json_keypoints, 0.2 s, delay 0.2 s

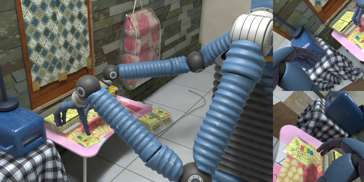R 791 265 363, 0 0 -100, 37 93 0, 116, tips 15 -24 140, 24 107 143, 6 107 142, -9 32 70. L 628 578 521, 0 0 -100, -100 0 0, 116, tips 15 27 139, 23 -111 142, 6 -111 142, -11 -112 137. Camera -206 1378 1253, 50 -74 -45, -83 -56 1
{"right": {"points": [790.9, 265.6, 483.3, 766.2, 202.0, 363.5, 815.8, 328.4, 363.1], "thumb": [14.9, -23.7, 139.9], "index": [23.7, 107.1, 142.6], "middle": [6.0, 107.0, 142.1], "ring": [-8.6, 31.5, 70.4]}, "left": {"points": [628.4, 578.3, 640.8, 559.9, 578.4, 521.0, 696.1, 578.3, 520.6], "thumb": [15.1, 26.8, 138.8], "index": [23.0, -110.8, 142.2], "middle": [6.0, -110.8, 142.1], "ring": [-10.5, -111.5, 137.5]}}

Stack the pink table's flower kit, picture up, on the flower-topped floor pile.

{"right": {"points": [789.7, 332.8, 472.5, 772.8, 267.6, 352.2, 806.4, 399.2, 352.8], "thumb": [15.0, -23.9, 140.3], "index": [22.9, 108.1, 142.3], "middle": [6.0, 107.1, 142.1], "ring": [-8.6, 32.2, 70.4]}, "left": {"points": [628.1, 578.4, 641.0, 559.8, 578.6, 521.2, 696.0, 578.5, 520.9]}}
